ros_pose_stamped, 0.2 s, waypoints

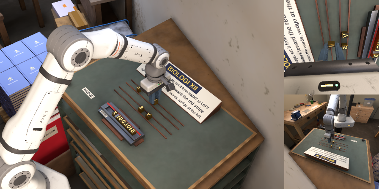R 582 -229 81, 1 0 -100, -91 41 -1, 19. Camera -234 -567 1092, 60 29 -75, 44 -90 0
pose: {position: {x: 0.5825, y: -0.2286, z: 0.0811}, orientation: {x: -0.542, y: 0.840, z: -0.002, w: 0.002}}
gripper: {position: 0.0189}

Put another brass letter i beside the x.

pose: {position: {x: 0.5478, y: -0.1814, z: 0.0906}, orientation: {x: -0.543, y: 0.840, z: 0.000, w: 0.000}}
gripper: {position: 0.0001}
